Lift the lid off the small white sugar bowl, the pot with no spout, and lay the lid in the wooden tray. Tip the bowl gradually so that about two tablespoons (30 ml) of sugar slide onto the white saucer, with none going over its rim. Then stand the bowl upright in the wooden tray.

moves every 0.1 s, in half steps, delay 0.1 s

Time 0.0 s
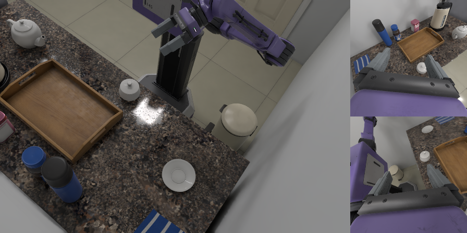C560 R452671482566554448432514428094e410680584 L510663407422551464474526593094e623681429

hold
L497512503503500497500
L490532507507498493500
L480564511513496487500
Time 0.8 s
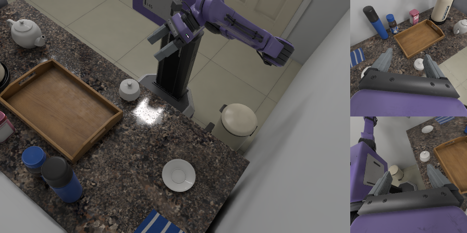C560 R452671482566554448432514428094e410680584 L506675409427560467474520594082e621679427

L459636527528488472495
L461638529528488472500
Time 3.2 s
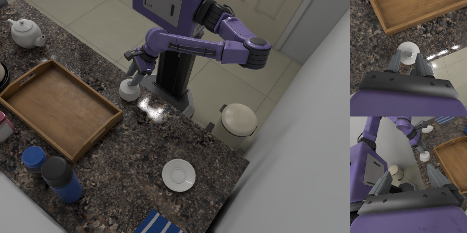C560 R452671482566554448432514428094e410680584 L489730418459590484462500593040e594670414

L487530496
hold
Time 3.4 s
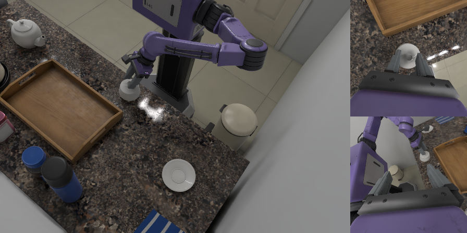C560 R452671482566554448432514428094e410680584 L487733418459590484462500593040e591671413

hold
L500502500500500500460
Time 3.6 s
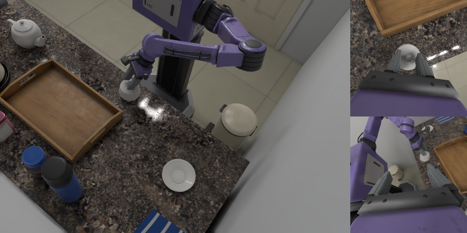C560 R452671482566554448432514428094e410680584 L486734417459590484462500593040e591672413

hold
hold
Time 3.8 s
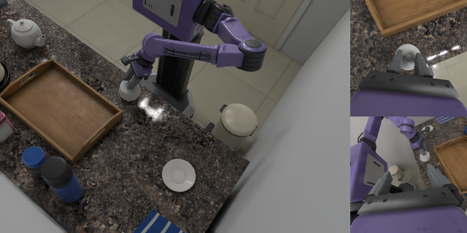C560 R452671482566554448432514428094e410680584 L486735417459590484462500593021e590672413

hold
L500498500
L500486500
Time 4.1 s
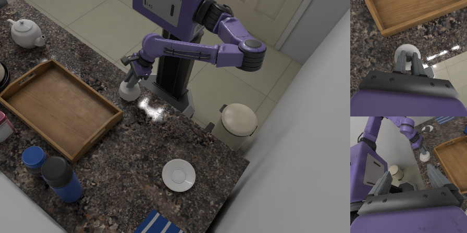C560 R452671482566554448432514428094e410680584 L486735417459590484462500593018e590672413

L500470500
L500448500
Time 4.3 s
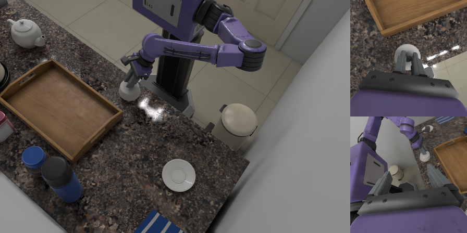C560 R452671482566554448432514428094e410680584 L486734417459590484462500593018e590672413

L500436500
L500438500
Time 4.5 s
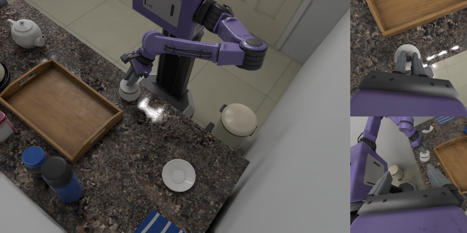C560 R452671482566554448432514428094e410680584 L486730417459590484462500593018e591671413

L500448500
L500468500
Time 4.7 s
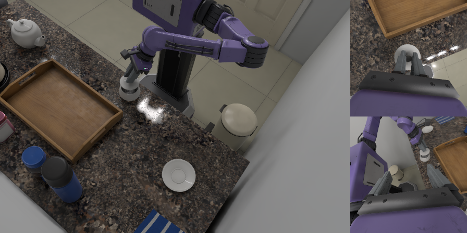C560 R452671482566554448432514428094e410680584 L486725417459590484462500593018e591669414

L500482500
hold
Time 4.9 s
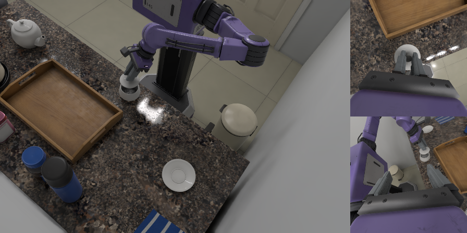C560 R452671482566554448432514428094e410680584 L486723417459590484462500593018e592668414

hold
hold
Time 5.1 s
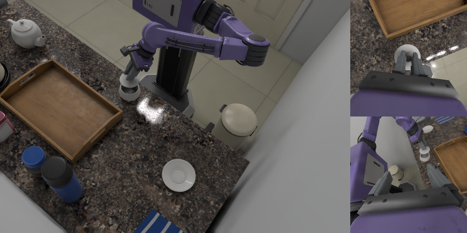C560 R452671482566554448432514428094e410680584 L486722417459590484462500593018e592668414

hold
L482504485500502500500e484506493
L463508466500506500500e466508489
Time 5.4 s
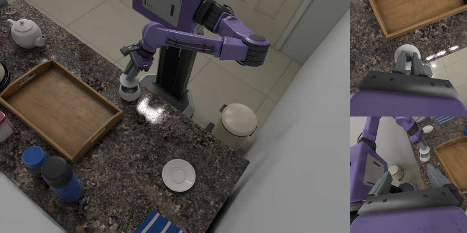C560 R452671482566554448432514428094e410680584 L486722417459590484462500593018e592668414

L433514440500510500500
L412518421500514500500
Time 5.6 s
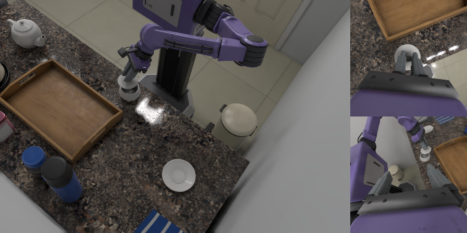C560 R452671482566554448432514428094e410680584 L483723415459590484464500593018e590668414

L395520407499516501500
L388522403499518501500
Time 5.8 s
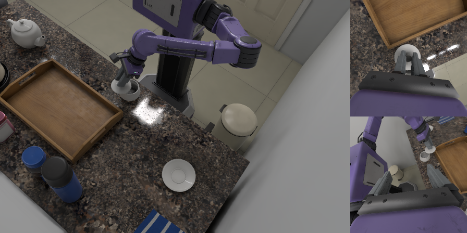C560 R452671482566554448432514428094e410680584 L477724409459590486467500595018e585669412

L385522400499518501500
L386526399499520501500
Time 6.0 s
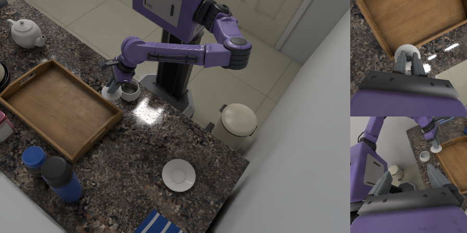C560 R452671482566554448432514428094e410680584 L468726401459590488472500596018e577670411

L392542405499518501500
L405562414499516501500
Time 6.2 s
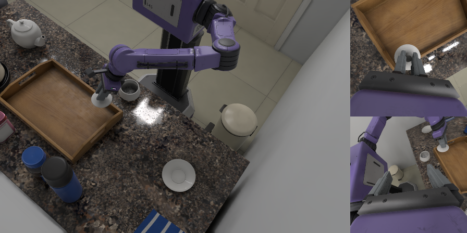C560 R452671482566554448432514428094e410680584 L462727396458590490476500597018e568672411

L432584441
L462596465
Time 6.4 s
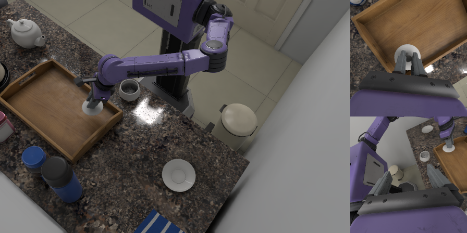C560 R452671482566554448432514428094e410680584 L452733387458590492481499598018e559675411

L484588485
L497570494499502501527
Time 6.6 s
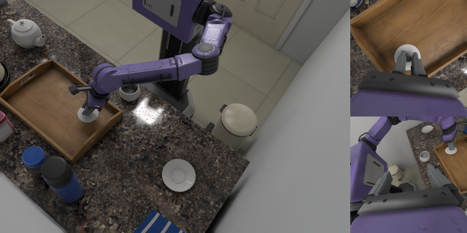C560 R452671481566554448432514428094e410680584 L449740385458590493482500598018e553680411

L501542499
L500522500
